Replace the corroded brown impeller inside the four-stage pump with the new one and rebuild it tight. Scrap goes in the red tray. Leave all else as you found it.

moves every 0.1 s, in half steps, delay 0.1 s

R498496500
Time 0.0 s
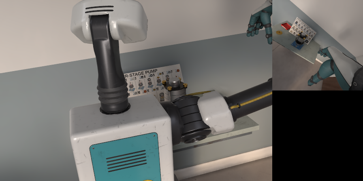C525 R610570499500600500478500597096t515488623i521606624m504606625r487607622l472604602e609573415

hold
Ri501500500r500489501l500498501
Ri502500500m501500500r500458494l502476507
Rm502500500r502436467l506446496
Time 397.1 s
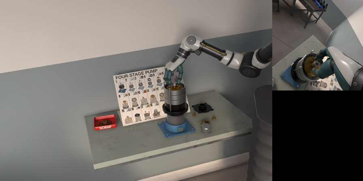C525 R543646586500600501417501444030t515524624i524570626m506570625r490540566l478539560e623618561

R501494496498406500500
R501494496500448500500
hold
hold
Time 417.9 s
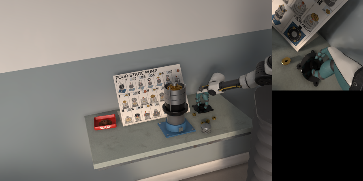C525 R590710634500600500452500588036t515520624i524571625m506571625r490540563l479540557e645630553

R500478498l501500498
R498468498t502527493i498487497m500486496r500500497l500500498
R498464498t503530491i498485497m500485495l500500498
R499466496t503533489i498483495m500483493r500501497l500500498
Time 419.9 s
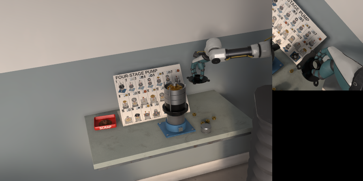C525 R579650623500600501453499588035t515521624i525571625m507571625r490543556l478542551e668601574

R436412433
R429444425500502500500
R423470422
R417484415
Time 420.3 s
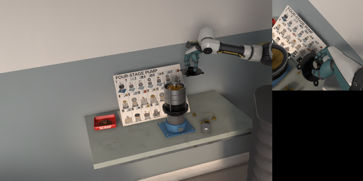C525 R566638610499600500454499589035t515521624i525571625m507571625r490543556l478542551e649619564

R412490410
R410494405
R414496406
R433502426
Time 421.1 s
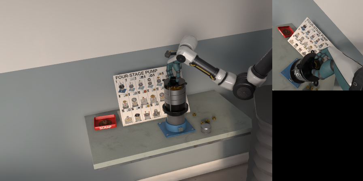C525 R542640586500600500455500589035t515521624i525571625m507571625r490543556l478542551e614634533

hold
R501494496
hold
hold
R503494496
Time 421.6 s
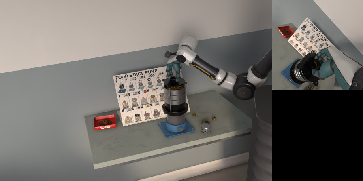C525 R542640586500600500455500589035t515521624i525571625m507571625r490543556l478542551e614634533

hold
R503494496
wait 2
R501504496
R500512498500502500500
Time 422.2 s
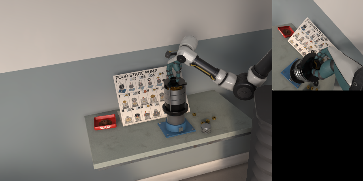C525 R542640586500600500455500589035t515521624i525571625m507571625r490543556l478542551e614634532

R500510498
Rt505535488
R503494496
R503494496
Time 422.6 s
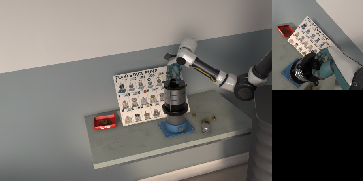C525 R542643586500600500456500590035t515521624i525571625m507571625r490543556l478542551e615635532

hold
R501498496
R501504496
R501508496
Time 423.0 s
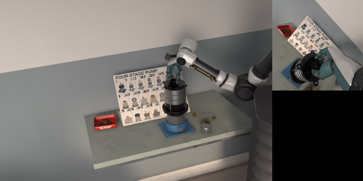C525 R542643586500600500456500590035t515521624i525571625m507571625r490543556l478542551e615635532

R501508496
R501504496
hold
hold
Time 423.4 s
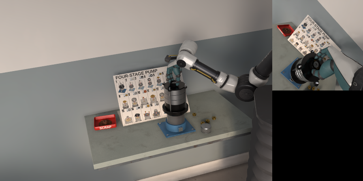C525 R542646586500600500456500590035t515521624i525571625m507571625r490543556l478542551e616635531

R503498496t503527492i498487496m499487495
Rt501509498i499495499m500495499
Rt500499500i500501500m500501500
Rt500497500i500503500m500503500
Rt500495500i500505500m500505500
R500498498t500491500i499510500m500509500r500498504l501498503
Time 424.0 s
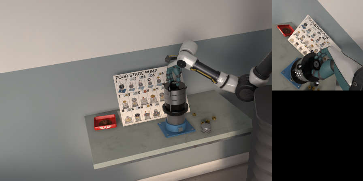C525 R542646586500600500456500590040t515518624i525574625m506573626r490543556l478542551e616636531

Rt500494500r500499503l500499503
Rt500497500i499504500m500504500r500498507l500499504
R501494496t500501500i499499500r500500504l500499502
R501486496r500500504l501497504
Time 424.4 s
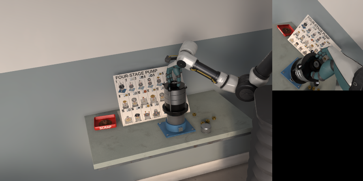C525 R542646586500600500456500590055t515512624i524582625m507581626r490541561l478541555e616635531

R503476496i500499500r500500502l501498503
R502470498r500500502l501499503
R502472498r500500502
R500480498r500500502
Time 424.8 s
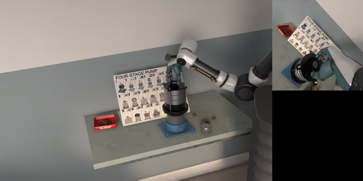C525 R542642586500600500456500590053t515513624i524580625m507581626r490541564l479538558e614634532

Rr500499501l500501501
Rr500499501
hold
hold
R517492497500506500500t500511500i500490500m500489500
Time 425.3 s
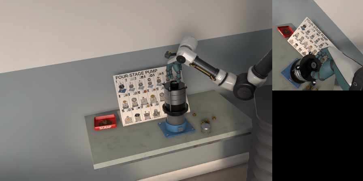C525 R542641586500600500456500590053t515513624i524580625m507581626r490540566l479539559e614634532

R537488499500514500500t501509500i500496500m500495499r500500499
R569490503500524500500t500504500i500496500m500496499r499500500
R597494505500532500500t500503500i500496500m500496500r499500500
R619500507500536500500t501507498i499495499m500495499r500500499
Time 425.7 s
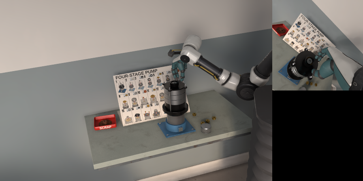C525 R554640587500600500469500595039t515520624i524574625m507574625r490540566l479539559e622636535

R627510506500534500500t502521495i499489498m499489497r501500497l500500498
R619540507500518498500t500504499i500497499m500498499r501500500l500499500
R597572505500496498500t501512498i500493499m500494499r500500499l500500499
R561602502500472498500t499490503i501504501m500504502r500500502l500500501
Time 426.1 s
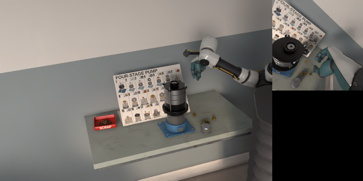C525 R576647589500600501481499598020t516532622i523566624m506567624r490540565l478539559e651635545

R529620497498454500500
R507632497498442500500
R498634498500438500500
R496634499500438500500
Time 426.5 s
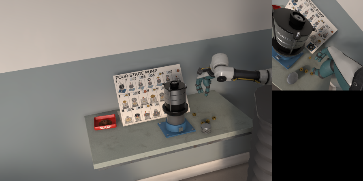C525 R581672588501600500449501586030t515525624i524570625m506570625r490540566l478539559e670631545

R496632497500438502500
R498622500500442502500
R498608500502450502500
R496582499502464502500
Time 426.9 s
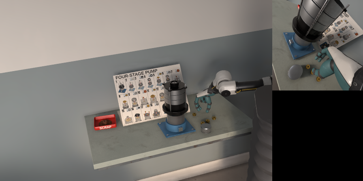C525 R581696589501600499420501561031t515524624i524570625m506570625r490540566l478539559e671633540

R496558497502478500500
R496528499502490500500
hold
hold
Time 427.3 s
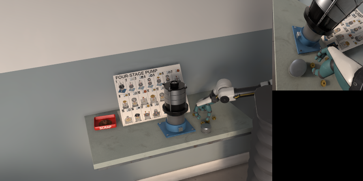C525 R580704589500600500415500552031t515524624i524570625m506570625r490540566l478539559e669635538

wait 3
R498498502
hold
hold
R498498498
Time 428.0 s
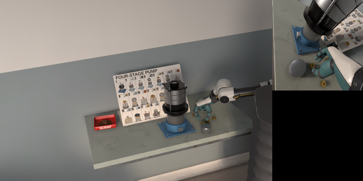C525 R580705589500600500415500552031t515524624i524570625m506570625r490540566l478539559e669635538

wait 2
R498514498
R499530496
R499540496
R498532498
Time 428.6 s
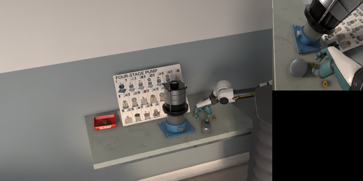C525 R580709588500600500415500552031t515524624i524570625m506570625r490540566l478539559e666637536

R498520500
hold
hold
hold
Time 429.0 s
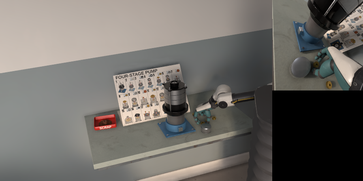C525 R580712589500600500415500552031t515524625i524570625m506570625r490540566l478539559e664638535

Rt500506500i500496500m500495500
hold
Rt500506500
Rt500505500i500496500m500495500
Rt500504500m500495500
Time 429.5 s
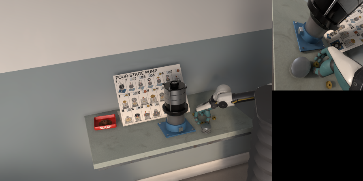C525 R580712589500600500415500552021t515530625i524566625m506565625r490540566l478539559e664638535

Rt500505500i500496500
Rt500500499i500496501m501500500
R500498498m500501500
Rt500502499i499500500m500499499
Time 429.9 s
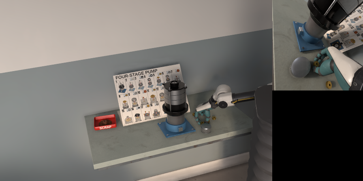C525 R580712589500600500415500552016t515531625i524562626m506563626r490540566l478539559e665638535

Rt500508499i499499499m500496499r500500499
Rt501513497i499496498m500494498r500500497l501500497
Rt501510498m500495499
R498496498t501510497i499495498m500494498r500500497
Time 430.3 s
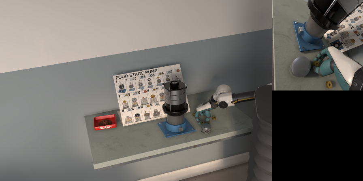C525 R580712589500600500415500552014t515533624i524562625m506562625r490540564l479539558e665638535

R498488498r500500497l501501498
R498480498t501511497l501501498
R498470500r500500497l500500498
R498468500i499495499r500500497l500500498
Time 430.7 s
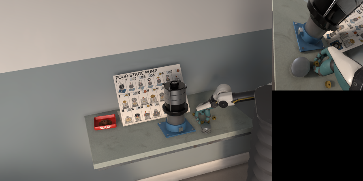C525 R580710589500600500415500552014t515533624i524562625m507562626r491540561l479540555e666637536

R500476498l500500498
Rt500512496m499494497r500501497l500501498
Ri499494498l500501498
hold
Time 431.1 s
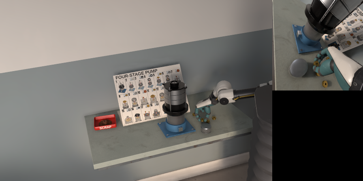C525 R580707588500600500415500552013t515534624i524562625m506562625r491541558l479540552e668636537

Rm500493498r499501499l500501499
R498488500500498500500t501512496
R498470500500496500500t501513496r499501499
R498448500500480500500i499494498m500493497r500502499
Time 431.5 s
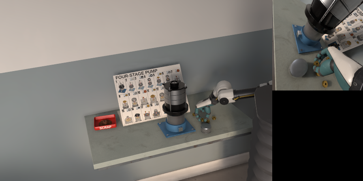C525 R580706589500600500414500552013t515534624i524562625m506562626r490541556l478542551e668635538

R500428500500456500500
R500416500500432500500t501514496
R498408498498420500500
R498404498498418500500
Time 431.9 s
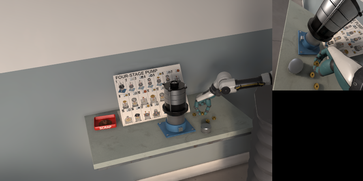C525 R580692589500600501403500522013t515534624i524562625m506562625r490543556l478542551e675622555

R498404498498418500500
R498406498500420500500
R496402497498416500500
R498398498498412500500
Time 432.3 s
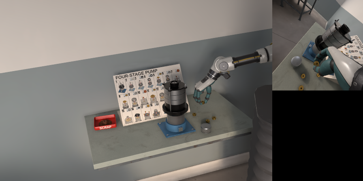C525 R580675589500600501405500469013t515534624i524562625m506562625r490543556l478542551e672599573

R496392499498408500500
R496394499498410500500
R483400503498420500500
R472406507498430500500
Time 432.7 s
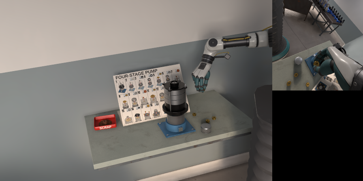C525 R580655589500600500440500420013t515534624i524562625m506562625r490543556l478542551e661598577

R448420516500452500500
R417438529500482500500
R392460534500510500500
R386480533498530498500
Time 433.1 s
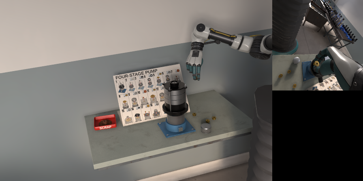C525 R568642594499600500461500408013t515534624i524562625m506562625r490543556l478542551e634608572

R405496526500534498500
R433508518500528498500
R464510509502518500500
hold
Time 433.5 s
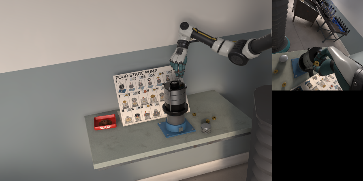C525 R551642599500600499445499417013t515534624i524562625m506562625r490543556l478542551e618607567

R496498499
hold
hold
hold
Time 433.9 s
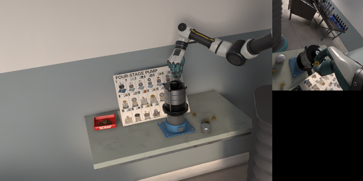C525 R550642599500600500443500418013t515534624i524562625m506562625r490543556l478542551e617607567

hold
R503496494t501513496m500492496
R505496495
hold
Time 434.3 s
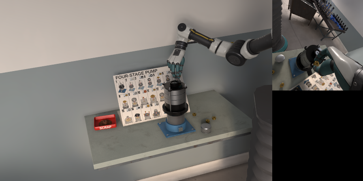C525 R550642599500600500443500418013t515534624i524562625m506562625r490543556l478542551e617607567

hold
hold
R503502496
R503508496
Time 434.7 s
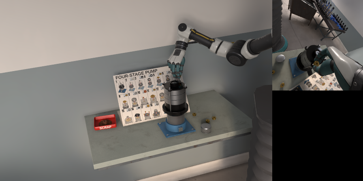C525 R550643599500600500443500418013t515534624i524562625m506561625r490543556l478542551e618607567

R503516496
R503516496
hold
hold
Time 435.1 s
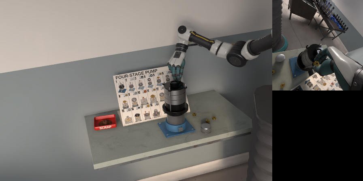C525 R550646599500600500443500418013t515534624i524562625m506561625r490543556l478542551e618608566

R503498496
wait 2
R502498498500542498500
R503498496500584498500
R505498497502606500500
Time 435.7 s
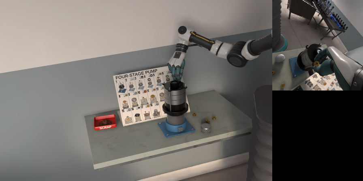C525 R550646599501600500430501428013t515534624i524562625m506561625r490543556l478542551e626611568

R503498494502606502500
R501498494500606502500
R501498494500604502500
R501498494500604502500
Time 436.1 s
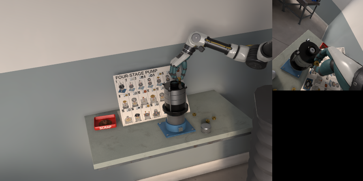C525 R550646599501600500400501491013t515534624i524562625m506562625r490543556l478542551e644616567

R499498494500608500500
R499498496500616500500
R499498496502620500500
R499498496502620500500
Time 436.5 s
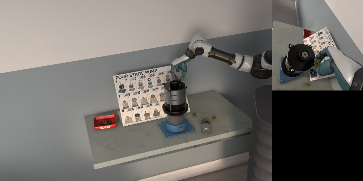C525 R550646598500600499420500560013t515534624i524562625m506562625r490543556l478542551e637629553

R499498496500622498500
R498498498500622498500
R498498498500624498500
R498496498502622498500
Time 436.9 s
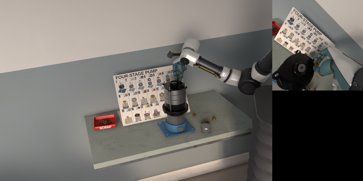C525 R550646598499600499488501599013t515534624i524562625m506562625r490543556l478542551e614632538

R499496496502586498500
R501496496502542498500
hold
hold
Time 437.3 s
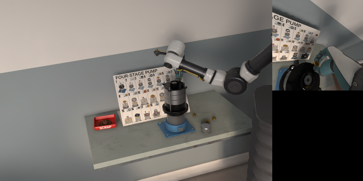C525 R550646598500600500537500593013t514534624i524562625m506562625r490543556l478542551e604627535

Rt502511497m499493498
Rt501505499i500498499m500497499
R502496498500496500500t500499500i500501500m500501500
R502496500500484500500t500497500i500503500m501503500
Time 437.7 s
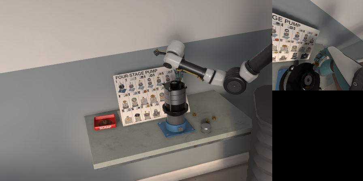C525 R550646598500600500536500593014t515533625i524562625m506562625r490543556l478542551e604628535

R502496500500446500500t500495500i500505500m500505500
R502496500500408500500t500493500i500506500m500506500r500498504l500499501
R504496499500384500500i500503500m500505500l501498505
R504494499500378500500t500497500m500501500r500498507l500499504
